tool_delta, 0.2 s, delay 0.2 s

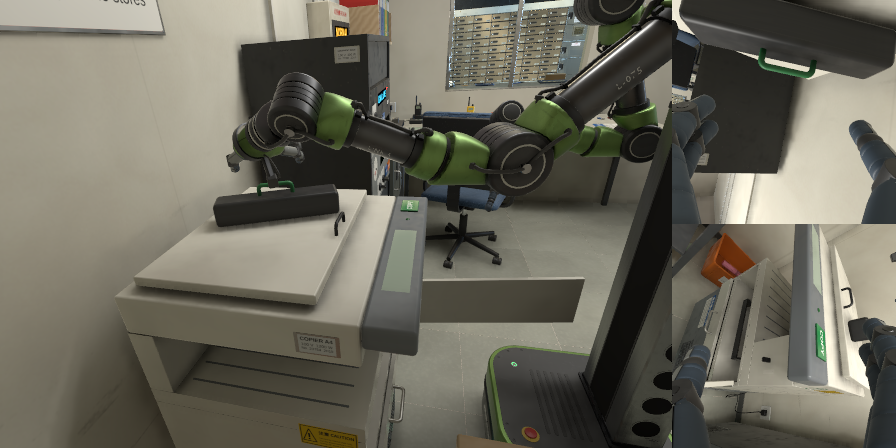R 360 356 918, -68 41 -61, -52 -85 1, 126, tips 0 -75 146, 12 74 147, -12 74 147. L -157 195 724, -11 51 85, -98 10 -19, 116, tips 0 67 145, 12 -66 147, -12 -66 147. Camera 1323, -3 44 90, 100 7 0

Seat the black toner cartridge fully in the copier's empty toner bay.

R488469515t500500500i500500500m500500500 L531504519500500500501t500500500i500500500m500500500
